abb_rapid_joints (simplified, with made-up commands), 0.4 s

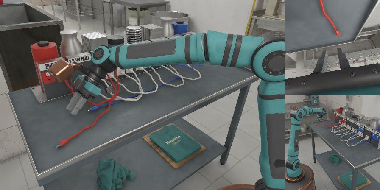R joints -56 13 91 46 60 -80, 385 738 118, -33 62 -71, -88 -47 0, 28. Camera -304 639 568, 84 -20 -51, -23 -97 2
MoveAbsJ [-56.5,12.6,91.5,45.5,60.1,-80.0], v10, fine, tool0;
g_MoveTo 28.0;

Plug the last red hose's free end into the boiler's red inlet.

MoveAbsJ [-58.6,16.7,89.7,47.7,66.2,-89.7], v150, fine, tool0;
